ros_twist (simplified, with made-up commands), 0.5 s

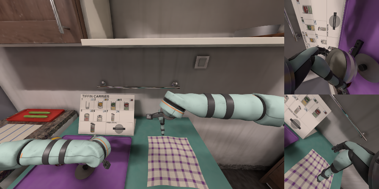R 526 -72 246, 0 0 -100, 100 0 0, 81, tips 13 -10 103, 18 89 104, 3 90 105. L 466 289 129, -3 69 -72, -100 -7 -2, 81, tips 13 13 102, 19 -94 100, 4 -93 104. Base. Camera 170 5 578, 90 4 -43, 4 -100 -1

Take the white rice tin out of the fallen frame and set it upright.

right_twist: {linear: {x: 0.000, y: -0.001, z: 0.000}, angular: {x: 0.00, y: 0.00, z: 0.00}}
right_gripper: {position: 0.081}
right_thumb: {thumb_x: 0.000, thumb_y: 0.000, thumb_z: 0.000}
right_index: {index_x: 0.000, index_y: 0.000, index_z: 0.000}
right_middle: {middle_x: 0.000, middle_y: 0.000, middle_z: 0.000}
left_twist: {linear: {x: -0.059, y: -0.128, z: -0.049}, angular: {x: -0.59, y: 0.09, z: -0.34}}
left_gripper: {position: 0.079}
left_thumb: {thumb_x: 0.000, thumb_y: 0.000, thumb_z: 0.000}
left_index: {index_x: 0.000, index_y: 0.000, index_z: 0.000}
left_middle: {middle_x: 0.000, middle_y: 0.000, middle_z: 0.000}
cmd_vel: {linear: {x: 0.000, y: 0.000}, angular: {z: 0.000}}
